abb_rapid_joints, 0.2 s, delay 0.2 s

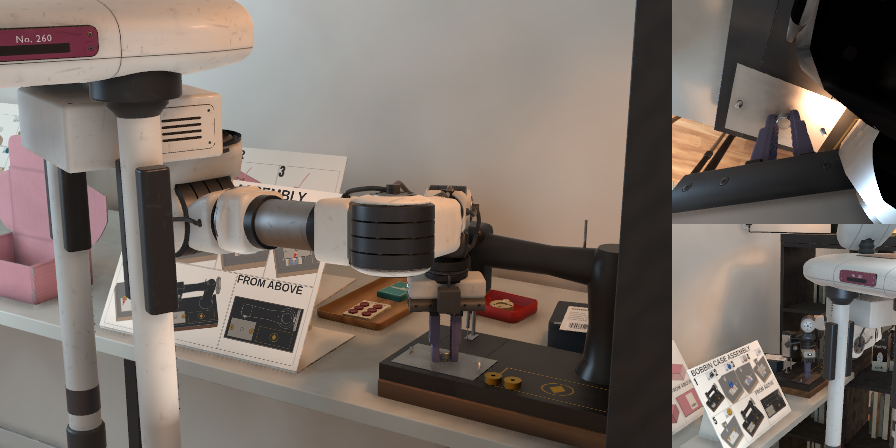R joints 82 97 -96 131 91 -81 -12, 588 -108 921, 0 0 -100, 87 -50 0, 17. Torso joints 680. Base. Camera -306 -1258 1505, 50 82 -26, 85 -52 0
MoveAbsJ [82.0,96.9,-96.1,130.8,91.1,-80.9,-11.6], vmax, fine, tool0;
g_MoveTo 16.8;
Set_torso [680.2];
Set_base [0.0,0.0,0.0];

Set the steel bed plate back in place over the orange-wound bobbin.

MoveAbsJ [82.2,97.0,-95.9,130.8,91.3,-81.0,-12.0], vmax, fine, tool0;
g_MoveTo 32.8;
Set_base [-0.1,0.0,0.0];
